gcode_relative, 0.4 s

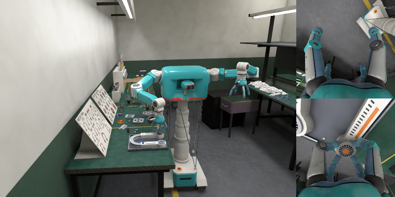R 550 -281 857, 0 1 -100, -97 25 0, 43, tips 0 -28 123, 30 0 122, 0 29 123, -27 0 122. L 394 359 1071, 0 0 -100, 0 -100 0, 126, tips 0 73 123, 73 0 123, 0 -73 123, -73 0 123. Base. Camera 1872 -388 1516, -96 2 -30, 3 100 -2

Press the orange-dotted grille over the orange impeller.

T1 G91 G1 X-0.4 Y1.9 Z-0.5 A0.0 B0.5 C0.0 S28.1
